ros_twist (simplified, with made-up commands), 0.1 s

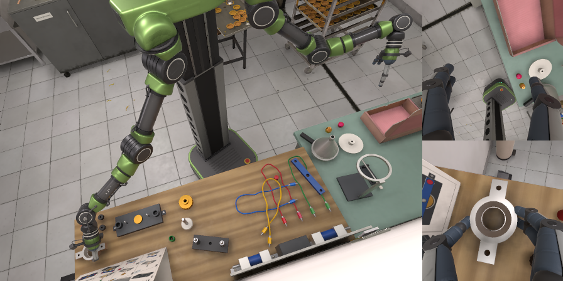R 259 -911 876, -2 -52 -86, -100 3 0, 70, tips 0 -43 145, 12 44 146, -12 44 146. L 458 700 1070, 4 4 -100, 69 -73 0, 126, tips 0 75 145, 12 -74 147, -12 -74 147. Base. Camera 747 -428 2047, -45 22 -87, 58 81 -10

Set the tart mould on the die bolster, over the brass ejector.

right_twist: {linear: {x: 0.010, y: 0.127, z: 0.109}, angular: {x: 0.00, y: 0.00, z: 0.00}}
right_gripper: {position: 0.055}
right_thumb: {thumb_x: 0.000, thumb_y: 0.000, thumb_z: 0.000}
right_index: {index_x: 0.000, index_y: 0.000, index_z: 0.000}
right_middle: {middle_x: 0.000, middle_y: 0.000, middle_z: 0.000}
left_twist: {linear: {x: 0.000, y: 0.000, z: 0.000}, angular: {x: 0.00, y: 0.00, z: 0.00}}
left_gripper: {position: 0.126}
left_thumb: {thumb_x: 0.000, thumb_y: 0.000, thumb_z: 0.000}
left_index: {index_x: 0.000, index_y: 0.000, index_z: 0.000}
left_middle: {middle_x: 0.000, middle_y: 0.000, middle_z: 0.000}
cmd_vel: {linear: {x: 0.000, y: 0.000}, angular: {z: 0.00}}
